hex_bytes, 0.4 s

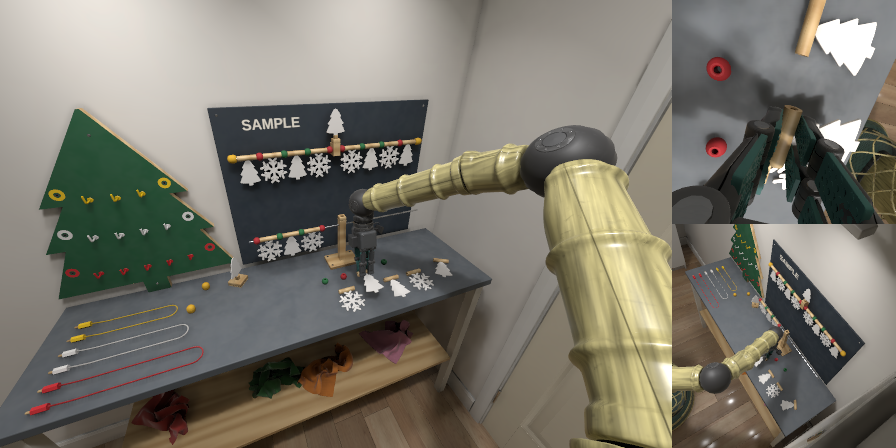R 98 576 690, 7 98 -17, 34 -18 -92, 15. Base. Head -6 30. Camera 654, 0 50 86, 100 0 0

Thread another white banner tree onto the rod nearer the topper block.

3E07666E7A61803801EA4800800800800800
